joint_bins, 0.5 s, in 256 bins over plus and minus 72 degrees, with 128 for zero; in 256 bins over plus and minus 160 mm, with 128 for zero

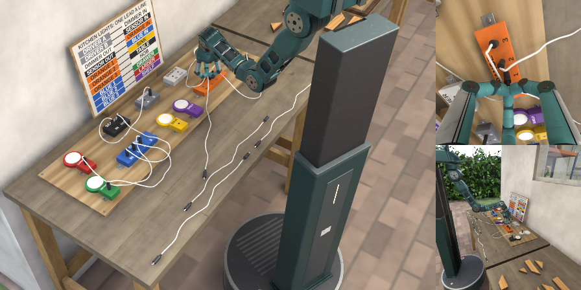R joints -9 21 84 -23 -71 -145, 555 35 70, 0 0 -100, -90 43 0, 0, tips 0 -4 135, 6 3 136, -6 3 136. Torso joints 792. Base. Camera -835 930 1346, 58 -40 -71, -56 -83 1

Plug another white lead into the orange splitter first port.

128 128 119 127 137 132 23 128 121 137 135 132 142 121 132 142 128 128 128 128
